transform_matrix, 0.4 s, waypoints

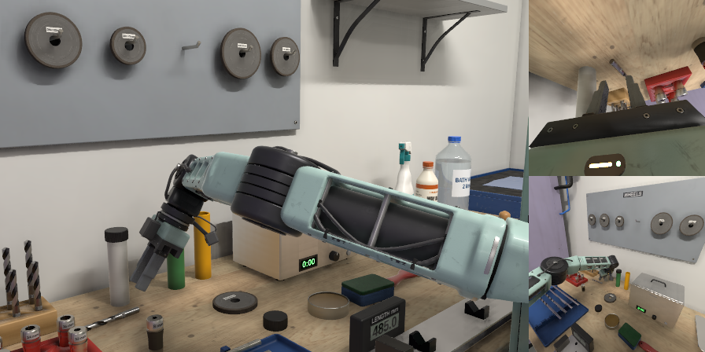R 378 -830 966, 53 -12 -84, 22 98 0, 32. Camera 769 -9 1311, -64 -75 -16, -76 65 0
matrix: -0.818 0.220 0.531 0.378 0.186 0.976 -0.116 -0.830 -0.544 0.004 -0.839 0.966; gripper: 0.032

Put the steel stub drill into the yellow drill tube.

matrix: -0.819 0.219 0.531 0.390 0.185 0.976 -0.117 -0.835 -0.543 0.003 -0.840 0.917
